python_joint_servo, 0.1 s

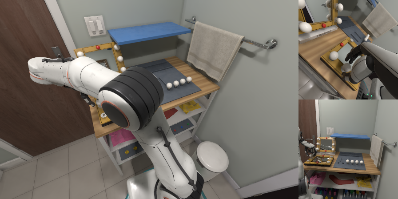R joints -38 21 84 -69 108 78, 573 237 88, -1 -1 -100, 35 -94 0, 50, tips 21 31 176, 34 101 178, 9 102 178, -14 58 93, -30 56 84. Torso joints 335. Base. Head -20 45. Camera 18 131 584, 67 -24 -71, -34 -94 0
arm.servo_j([-0.669, 0.372, 1.465, -1.208, 1.878, 1.365])
arm.gripper.move(0.050)
arm.move_thumb(0.021, 0.031, 0.176)
arm.move_index(0.034, 0.101, 0.178)
arm.move_middle(0.009, 0.102, 0.178)
arm.move_ring(-0.014, 0.058, 0.093)
arm.move_little(-0.030, 0.056, 0.084)
torso.move(0.335)
base.move(0.000, 0.000, 0.000)
head.move(-0.342, 0.784)

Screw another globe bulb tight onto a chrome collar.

arm.servo_j([-0.666, 0.213, 1.676, -1.112, 1.500, 1.242])
arm.gripper.move(0.049)
arm.move_thumb(0.022, 0.031, 0.177)
arm.move_ring(-0.014, 0.057, 0.094)
arm.move_little(-0.030, 0.056, 0.085)
head.move(-0.341, 0.784)
